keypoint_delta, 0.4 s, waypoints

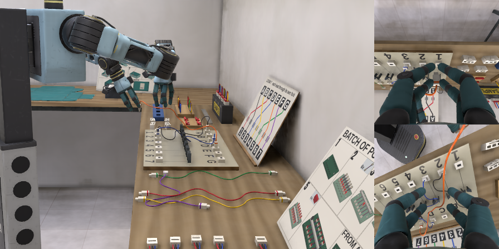R -86 340 1768, 3 100 -2, 29 1 96, 40, tips 19 -28 131, 19 28 131, -19 28 131, -19 -28 131. L -215 374 1843, 48 87 4, -8 0 100, 3, tips 18 10 132, 19 -10 131, -19 -13 132, -19 13 132. Base. Camera 509, 1 24 97, 100 -3 0

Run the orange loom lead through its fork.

R500519514507501501501499503i500500500m500500500r500500500 L500500500500500495499500504t500500500i500500500m500538475r500463475 B500500500
